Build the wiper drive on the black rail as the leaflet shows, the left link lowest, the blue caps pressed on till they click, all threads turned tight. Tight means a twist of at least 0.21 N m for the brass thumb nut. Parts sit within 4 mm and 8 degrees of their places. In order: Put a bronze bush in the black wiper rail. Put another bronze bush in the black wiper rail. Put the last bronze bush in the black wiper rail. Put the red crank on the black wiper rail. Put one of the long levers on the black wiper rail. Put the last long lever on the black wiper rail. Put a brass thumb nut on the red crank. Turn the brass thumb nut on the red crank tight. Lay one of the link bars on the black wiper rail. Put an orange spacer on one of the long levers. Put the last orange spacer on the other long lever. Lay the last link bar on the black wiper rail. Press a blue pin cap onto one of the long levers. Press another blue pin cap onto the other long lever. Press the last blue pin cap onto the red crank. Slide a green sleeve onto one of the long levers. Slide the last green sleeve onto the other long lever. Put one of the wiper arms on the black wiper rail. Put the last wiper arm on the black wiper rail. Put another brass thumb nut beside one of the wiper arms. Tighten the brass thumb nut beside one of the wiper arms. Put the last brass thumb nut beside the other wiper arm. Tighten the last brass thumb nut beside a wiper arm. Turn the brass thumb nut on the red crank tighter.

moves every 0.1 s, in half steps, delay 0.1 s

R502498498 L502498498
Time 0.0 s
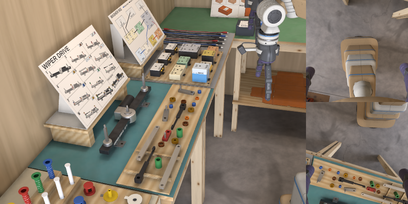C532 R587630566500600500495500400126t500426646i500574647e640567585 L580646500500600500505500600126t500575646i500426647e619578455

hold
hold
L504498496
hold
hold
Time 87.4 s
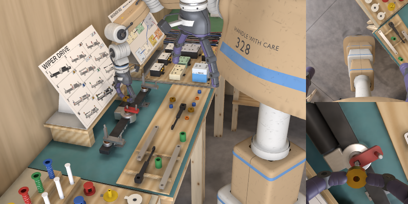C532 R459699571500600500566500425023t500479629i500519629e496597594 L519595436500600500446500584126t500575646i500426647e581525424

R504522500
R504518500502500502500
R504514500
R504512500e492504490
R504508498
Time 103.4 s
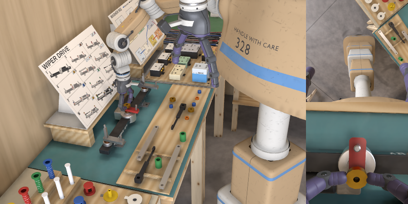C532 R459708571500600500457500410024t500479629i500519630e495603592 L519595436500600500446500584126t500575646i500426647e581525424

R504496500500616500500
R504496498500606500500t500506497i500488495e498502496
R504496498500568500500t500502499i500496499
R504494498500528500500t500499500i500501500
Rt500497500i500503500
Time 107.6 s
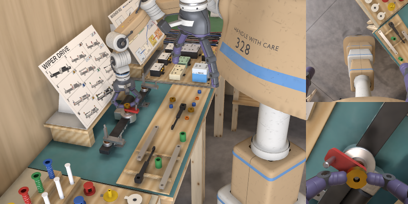C532 R459708572500600500402500481024t500479629i500520630e496604592 L519595436500600500446500584126t500575646i500426647e581525424

R504496498500492502500t500495500i500504500
R504496498500452502500
R504496500500410500500t500498500
R502496498500390500500
R502496498500388500500i500502500
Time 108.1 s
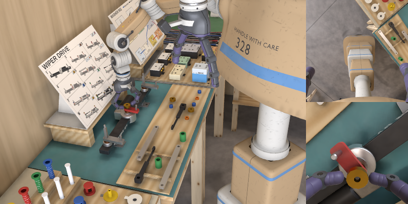C532 R459708572500600500419500441033t500474629i500524631e496603593 L519595436500600500446500584126t500575646i500426647e581525424

R502496498500386500500e492492494
R504496500500384500500
R502496500500384500500
R504498500500388500500
R504496498500386500500t500500501
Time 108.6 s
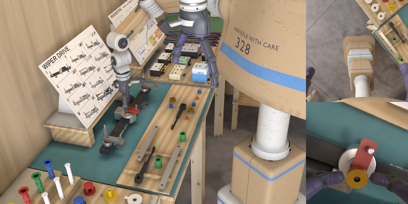C532 R459708572500600500510500401035t500474629i500526631e495601592 L519595436500600500446500584126t500575646i500426647e581525424

R502496498500394500500t500505501i500495500
R502496498500432500500
Ri500495500
Rt500502500i500495500
Rt500497500i500495500
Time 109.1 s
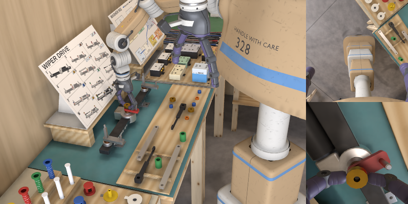C532 R459708571500600500566500425026t500479631i500521631e494601592 L519595436500600500446500584126t500575646i500426647e581525424

R504496500t500500498i500497498
Rt500504497i500492495
Rt500509495i500486492
hold
Rt500509497i500485493
Ri500485493
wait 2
Rt500508496
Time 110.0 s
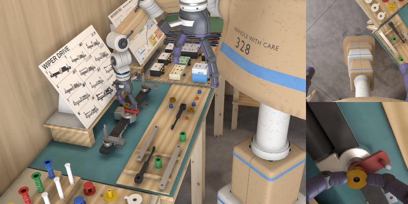C532 R459708571500600500566500425022t500480629i500519630e494601592 L519595436500600500446500584126t500575646i500426647e581525424

hold
R502496500500524500500
R502496500500568500500
R504496500500602502500
R504496500500614502500
R504496500500614500500
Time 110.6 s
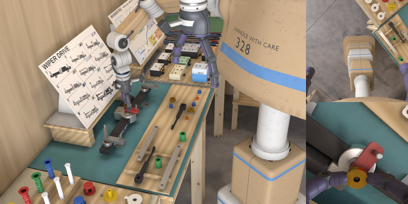C532 R459708572499600500518500402022t500480629i500519630e495602592 L519595436500600500446500584126t500575646i500426647e581525424

R504496500500614498500
R504496500500614500500
R504496500500614500500
R504496500500616500500e498502496
R504496500500612500500
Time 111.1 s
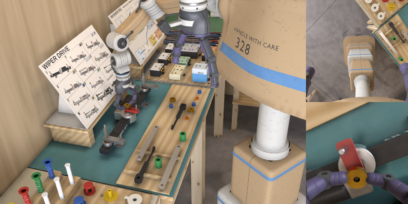C532 R459708572500600500424500436022t500480629i500519630e496603592 L519595436500600500446500584126t500575646i500426647e581525424

R504496498500588500500t500504498i500492497
R504496498500544500500t500501500i500499500
R504496498500514502500t500498500i500502500
Rt500496500i500504500
R504496500500474500500t500494500i500506500
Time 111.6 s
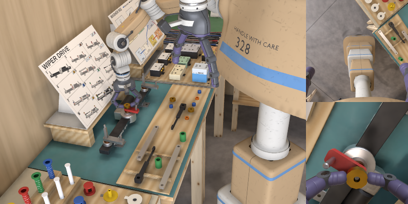C532 R459708572500600500402500482026t500478630i500521631e496603592 L519595436500600500446500584126t500575646i500426647e581524424

R504496500500428500500
R502496498500398500500t500498501i500503500
R502496498500386500500
R504496500500386500500t500501500
R502496500500384500500
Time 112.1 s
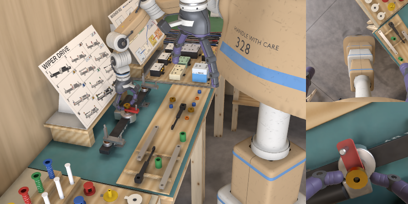C532 R459708571500600500441500419036t500473630i500526631e495603592 L519595436500600500446500584126t500575646i500426647e581524424

R502496498500386500500
R504496498500386500500
R504496498500388500500
R504498500500386500500
R502496500500408500500t500505500i500495500
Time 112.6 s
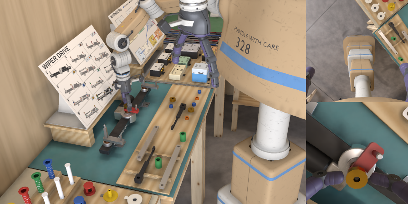C532 R459708571500600500540500408035t500474630i500526631e495602592 L519595436500600500446500584126t500575646i500426647e581524424

R502496500500454502500
Ri500495500
Rt500497500i500495500
Rt500500499i500495498
Rt500505497i500490495
Rt500509496i500485492
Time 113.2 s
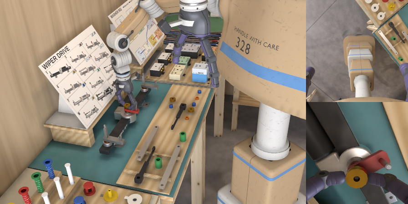C532 R459708571500600500566500425027t500477630i500521631e495601592 L519595436500600500446500584126t500575646i500426647e581524424

hold
Rt500509497i500484493
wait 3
R504496500500546500500
R504496500500594500500e496502496
R504496500500614500500
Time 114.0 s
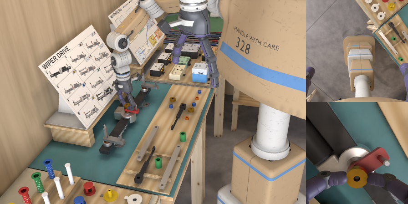C532 R459708571500600500547500412024t500479629i500520630e495602592 L519595436500600500446500584126t500575646i500426647e581524424

R504496500500612500500
R506496500500612500500
R506496500500614500500
R506496500498616500500
R504496498498612500500
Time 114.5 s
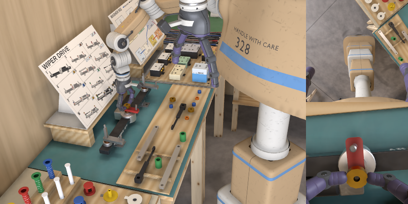C532 R459708572500600500447500415024t500479630i500520631e495602592 L519595436500600500446500584126t500575646i500426647e581524424

R504496498500612500500
R504496498500606500500t500506497i500488494
R504496498500570500500t500502499i500496498
R504496498500526500500t500499500i500501500
Rt500497500i500503500
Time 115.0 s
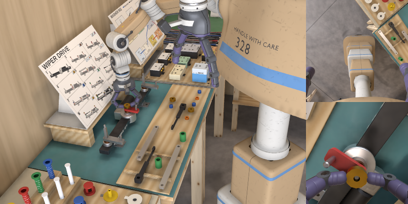C532 R459708572501600500402501481026t500478630i500520631e496604592 L519595436500600500446500584126t500575646i500426647e581524424

R504498498500492502500t500495500i500504500
R504498498500452502500
R504496500500410500500t500498500
R502494500500390500500i500502500e490492494
R502496500500384500500
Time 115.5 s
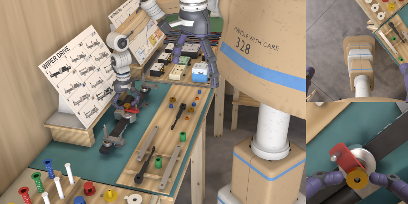C532 R459708572500600500419500441035t500473630i500525631e496604592 L519595436500600500446500584126t500575646i500426647e581524424

R502496500500386500500
R504496498500386500500
R504496498500388500500
R504496498500384502500
R504496500500388502500
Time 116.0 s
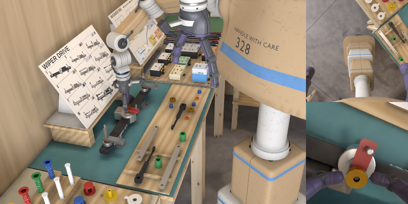C532 R459708571500600500510500401036t500474630i500526631e495602592 L519595436500600500446500584126t500575646i500426647e581525424

R502496500500394500500t500506500i500494499
R502496500500432500500
Ri500495500
R504498500500496500500i500495500
Rt500499500i500497499
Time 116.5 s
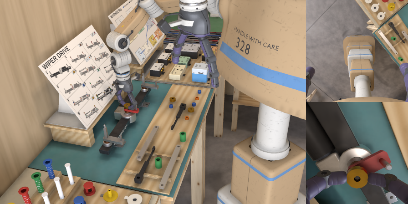C532 R459708572500600499566499425026t500479630i500521631e495601592 L519595436500600500446500584126t500575646i500426647e581525424

Rt500502498i500492496
Rt500506496i500487493
Rt500508496i500486493
Rt500509496i500485493
Rt500509497
hold
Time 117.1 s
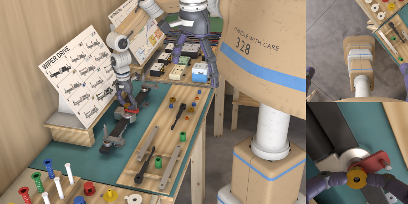C532 R459708571500600499566499425023t500480629i500519630e494601592 L519595436500600500446500584126t500575646i500426647e581525424

hold
R504496500502546500500
R504496500502592500500
R504496498500612500500
R504496498500614502500
R504496500500616502500
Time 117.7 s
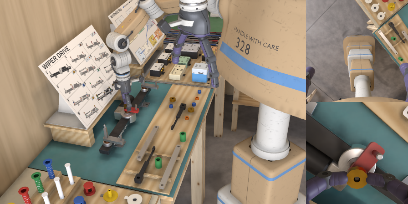C532 R459708572500600500519500402022t500480629i500519630e495602592 L519595436500600500446500584126t500575646i500426647e581525424

R504496500500614500500e500502498
R504496498500614500500
R504496498500614500500
R504496500498614500500
R504496500500606502500t500506497i500488495
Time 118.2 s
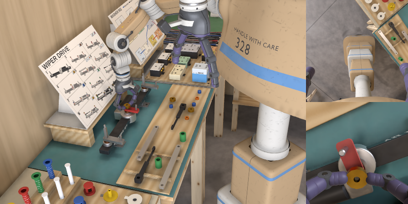C532 R459708572500600501424501435022t500480629i500519630e495603592 L519595436500600500446500584126t500575646i500426647e581525424

R504496498500570502500t500502499i500496499
R504496498500528500500t500499500i500501500
Rt500497500i500503500
R502496498500492500500t500495500i500504499
R502496500500452502500t500494501i500505500
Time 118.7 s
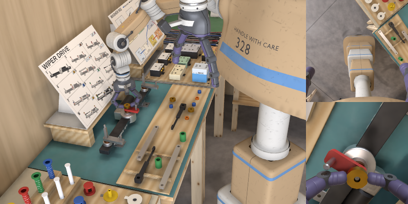C532 R459708572500600500402500482026t500478629i500521630e496604592 L519595436500600500446500584126t500575646i500426647e581525424

R504496500500410502500t500497500
R504496500500390500500t500499500
R504498500500388500500i500501500
R502496498500388500500
R502496498500388500500e492494494
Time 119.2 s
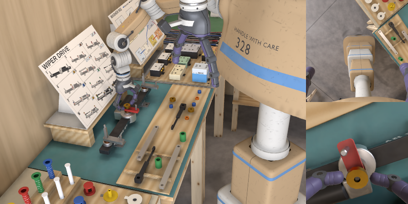C532 R459708572500600500441500419036t500474630i500526630e496603592 L519595436500600500446500584126t500575646i500426647e581525424

R502496498500386500500
R502496500500386500500
R504496500500386500500
R504496500500392502500t500505500i500495500
R504496498500430502500
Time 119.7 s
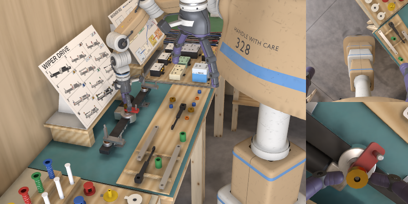C532 R459708572500600500540499408036t500474630i500526630e494602592 L519595436500600500446500584126t500575646i500426647e581525424

hold
Rt500502500i500495500
Rt500497500i500495500
Rt500499499i500498499
Rt500503498i500493496
Rt500508497i500488494
Rt500504499i500493497
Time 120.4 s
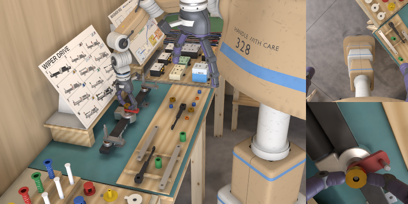C532 R459708571500600499566500425025t500478629i500519630e495601592 L519595436500600500446500584126t500575646i500426647e581525424

Rt500505499i500492497
Ri500491497
hold
Rt500505498i500490496
R502496500500506500500
R502496500500546500500
R502498500500588500500t500506498i500489495
R504498500500612500500t500507497i500487494
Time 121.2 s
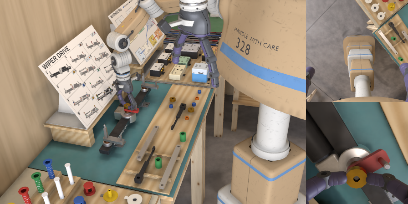C532 R459708571500600500556500417023t500479629i500519630e495601592 L519595436500600500446500584126t500575646i500426647e581525424

R504496500500616500500t500508496i500486493
R504496500500612500500i500485492
R504498500500616500500t500510496i500484492
R504496500500614500500e494502494
R504496500500616500500
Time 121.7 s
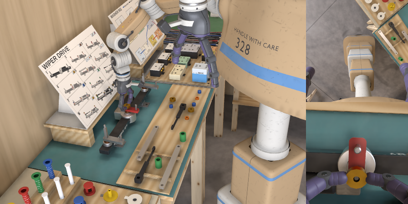C532 R459708571500600500457500410023t500480629i500519630e495603592 L519595436500600500446500584126t500575646i500426647e581525424

R504496500500612500500
R504496500500606500500t500507497i500488495
R504498498500568500500t500502499i500495499
R504496498500530500500t500499500i500501500
Rt500497500i500503500
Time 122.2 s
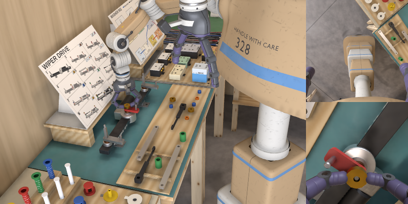C532 R459708572500600500402500479023t500479630i500519631e495603592 L519595436500600500446500584126t500575646i500426647e581525424

R504498500500492502500t500495500i500504499
R504498500500452502500t500494501i500505500
R504496500500410500500t500497500
R502496498500388500500
R502496498500386500500t500501500i500501500
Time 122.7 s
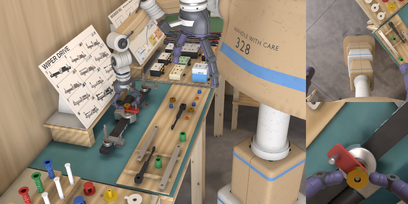C532 R459708572500600500413500450035t500473630i500525631e495603592 L519595436500600500446500584126t500575646i500426647e581525424

R502496498500384500500
R502496500500386500500
R504496500500388500500
R504496500500386500500
R504496498500388500500
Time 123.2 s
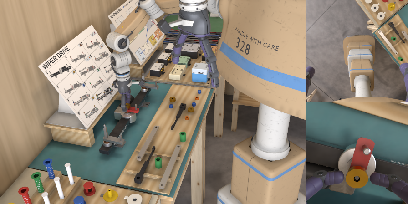C532 R459708572500600500500500400035t500474630i500526631e495602592 L519595436500600500446500584126t500575646i500426647e581525424

R502496498500396500500t500505500i500495500
R502496498500430500500
Ri500495500
Rt500498500i500495500
R504496500500500502500t500501498i500495497
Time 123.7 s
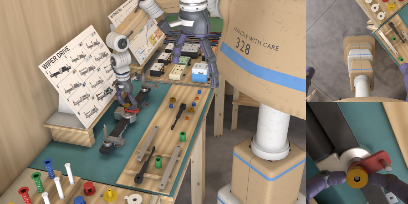C532 R459708572500600500566500425028t500478630i500522631e494602592 L519595436500600500446500584126t500575646i500426647e581525424

Rt500505497i500490495
Rt500509495i500486492
hold
Rt500509496i500485493
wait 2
R504496500500546500500
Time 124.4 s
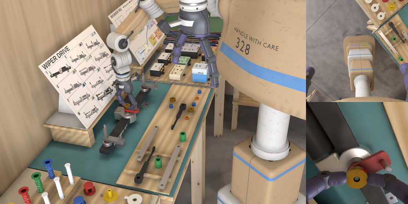C532 R459708571500600500566500425024t500479629i500520630e495602592 L519595436500600500446500584126t500575646i500426647e581525424

R504496500500594500500
R504496500500612500500e496502496
R502496500500614500500
R502496500500614500500
R504496500500612500500
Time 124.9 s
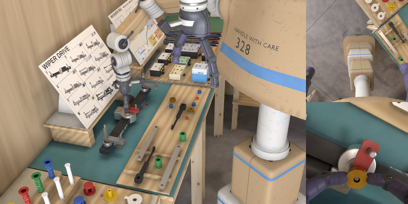C532 R459708572500600500497500400023t500480629i500519630e495602592 L519595436500600500446500584126t500575646i500426647e581525424

R504496500500614500500
R504496500500614500500
R504496500500614500500
R504496498500608500500t500506497i500489495
R504496498500570502500t500502499i500496498
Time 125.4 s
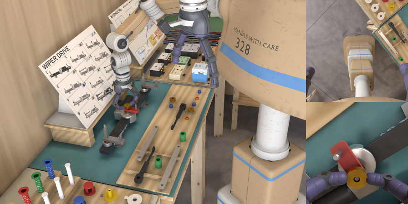C532 R459708572500600500412500452023t500480629i500519630e495604592 L519595436500600500446500584126t500575646i500426647e581525424

R504496498500526502500t500499500i500501500
Rt500497500i500503500
R504496500500492500500t500495500i500504500
R504496500500452500500
R502496500500410500500t500498500
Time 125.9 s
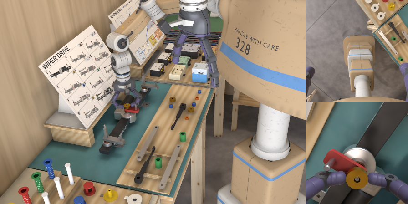C532 R459708572500600501402500480030t500476629i500522630e496604592 L519595436500600500446500584126t500575646i500426647e581525424

R502496498500388500500i500501500
R502496498500386500500i500501500
R504496500500384500500t500500501
R504496500500386500500
R504496498500386500500e492492494
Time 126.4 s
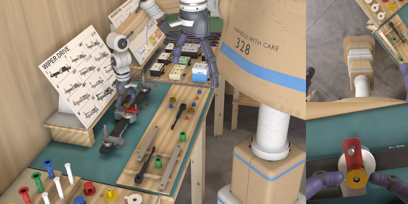C532 R459708572500600500459500409034t500474629i500525630e495603592 L519595436500600500446500584126t500575646i500426647e581525424

R502496498500386500500i500501500
R502496500500388500500
R504496500500394500500t500505500i500495500
R504496500500434500500i500495500
R502496498500474502500
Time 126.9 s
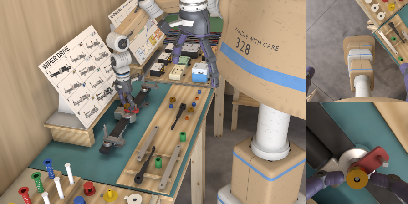C532 R459708572500600500557500418033t500475630i500525630e494601592 L519595436500600500446500584126t500575646i500426647e581525424

Rt500503500i500495500
Rt500498500i500499500
Rt500501498i500494497
Rt500505496i500489494
Rt500508496i500486493
hold
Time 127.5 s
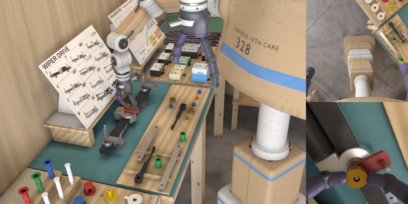C532 R459708571500600500566500425024t500479629i500519630e494601592 L519595436500600500446500584126t500575646i500426647e581525424

Rt500509497i500486494
hold
Ri500485494
R504496500i500485493
R504496500500508500500
R504496500500546500500
R504496500500588500500
R504496500500610500500
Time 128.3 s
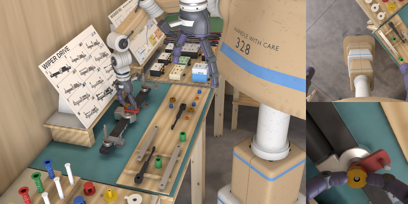C532 R459708571500600500555500417022t500480629i500519630e494601592 L519595436500600500446500584126t500575646i500426647e581525424

R504498500500614500500
R504498500500616500500
R504496500500616500500
R504496498500614500500
R504496498500612500500
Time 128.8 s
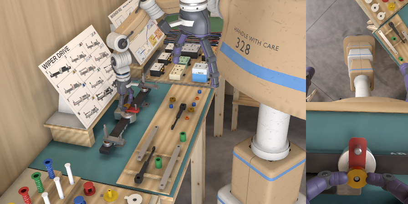C532 R459708572500600500456500410022t500480629i500519630e495603592 L519595436500600500446500584126t500575646i500426647e581525424

R504496498500614500500
R504496498500606500500t500506497i500488495e498502496
R504496498500568502500t500502499i500496499
Rt500499500i500501500
Rt500497500i500503500
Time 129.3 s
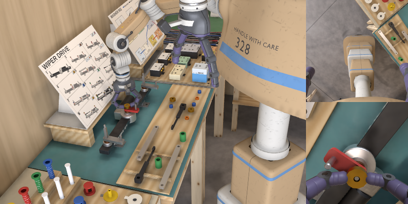C532 R459708572500600501402500479023t500480629i500519630e495604592 L519595436500600500446500584126t500575646i500426647e581525424

R504498498498500500500t500495501i500504500
Rt500494501i500505500
R502496500500492500500t500497500
R502496500502452500500
R504496500500410500500
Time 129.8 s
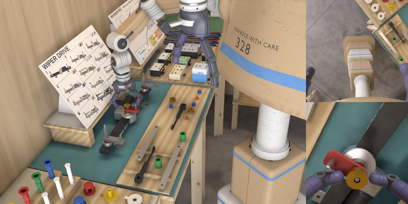C532 R459708571500600500402500479035t500473630i500525631e496604592 L519595436500600500446500584126t500575646i500426647e581525424

R504496500500390500500
R504496500500388502500
R502496500500386502500
R502496498500388500500
R504496500500388500500
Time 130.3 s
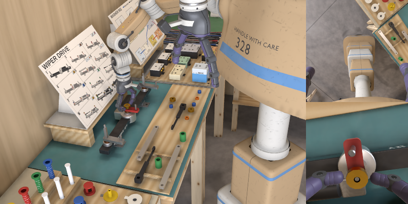C532 R459708572499600500460500408036t500474630i500526631e495603592 L519595436500600500446500584126t500575646i500426647e581525424

R502496498500388500500
R504496500500386500500
R504496498500392500500t500507500i500495500
R502496500500434500500
Ri500495500
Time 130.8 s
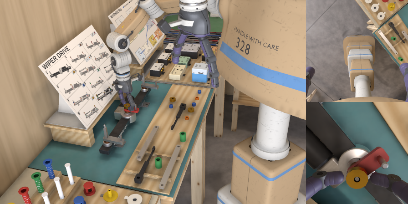C532 R459708572500600499557499418033t500475630i500525631e495602592 L519595436500600500446500584126t500575646i500426647e581525424

R504496498500496502500t500498500i500499500
Rt500501498i500494497
Rt500505497i500489495
Rt500509496i500486493
hold
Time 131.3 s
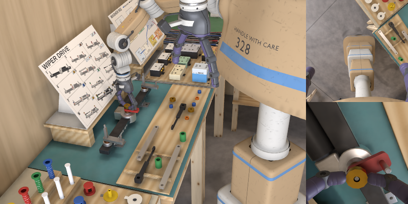C532 R459708572500600499566500425026t500478629i500520630e495602592 L519595436500600500446500584126t500575646i500426647e581525424

Rt500510496i500486494
hold
Ri500486494
hold
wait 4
R504496500500530500500t500514492i500478487
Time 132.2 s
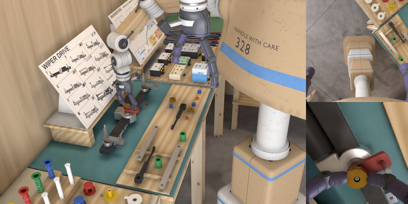C532 R459708572500600499566500425024t500480630i500520630e495602592 L519595436500600500446500584126t500575646i500426647e581525424

R504496500500558500500t500519489i500472482
R504496500500570500500i500472481
R504494498500570500500t500519488i500471481e492498494
R504494498500572500500t500519489
R504494498500570500500
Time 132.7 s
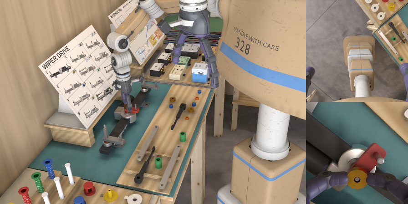C532 R459708572500600500525500403022t500481629i500519630e495602592 L519595436500600500446500584126t500575646i500426647e581525424

R504496498500572500500
R504496498500570500500
R504494498500570500500
R504496500500570500500
R504496500500572500500
